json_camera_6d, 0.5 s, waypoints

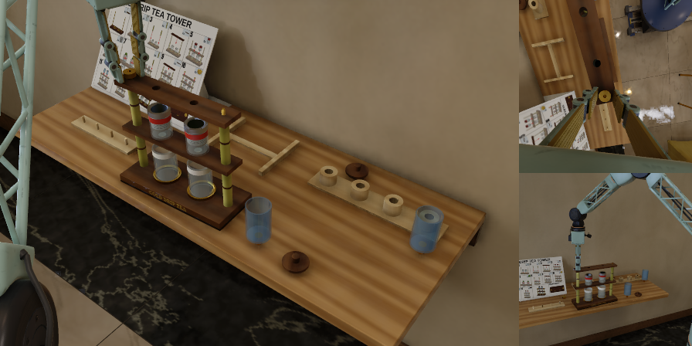R -299 -240 1338, 1 78 63, -84 35 -42, 39. Base. Camera 957, 0 -78 -63
{"arm": {"position": [-0.299, -0.240, 1.338], "rotation": [0.550, 0.520, -0.653, -0.835, 0.351, -0.424], "gripper": 0.039}, "base": [0.000, 0.000, 0.000]}

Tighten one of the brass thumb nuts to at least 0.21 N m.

{"arm": {"position": [-0.299, -0.240, 1.338], "rotation": [0.982, 0.112, -0.152, -0.188, 0.618, -0.764], "gripper": 0.039}, "base": [0.000, 0.000, 0.000]}
